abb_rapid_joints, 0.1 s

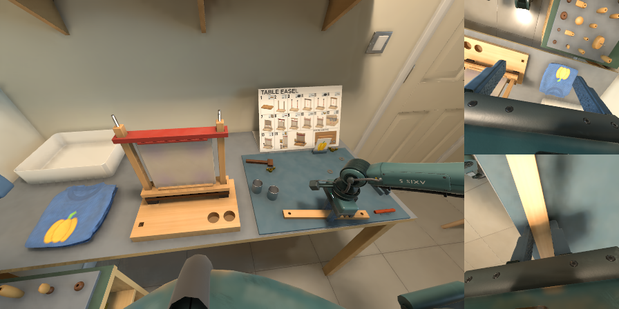R joints 87 73 -122 104 -101 56 -45, 372 -397 21, 0 0 -100, 98 -18 0, 27. L joints 124 73 -83 124 -57 116 -121, 290 300 409, 0 0 -100, 0 100 0, 110. Torso joints 400. Base. Camera 112 -14 576, 74 -13 -66, -17 -99 0
T_ROB_R: MoveAbsJ [86.7,72.8,-121.9,103.8,-100.7,56.4,-45.3], vmax, fine, tool0;
T_ROB_R: g_MoveTo 26.9;
T_ROB_L: MoveAbsJ [123.8,73.1,-82.9,124.0,-57.4,115.6,-120.8], vmax, fine, tool0;
T_ROB_L: g_MoveTo 110.0;
Set_torso [400.0];
Set_base [0.0,0.0,0.0];

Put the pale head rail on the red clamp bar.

T_ROB_R: MoveAbsJ [87.6,73.7,-121.4,104.7,-100.5,57.8,-45.5], vmax, fine, tool0;
T_ROB_R: g_MoveTo 1.1;
T_ROB_L: MoveAbsJ [123.8,73.2,-82.9,124.0,-57.4,115.6,-120.8], vmax, fine, tool0;
Set_base [0.1,0.0,0.0];
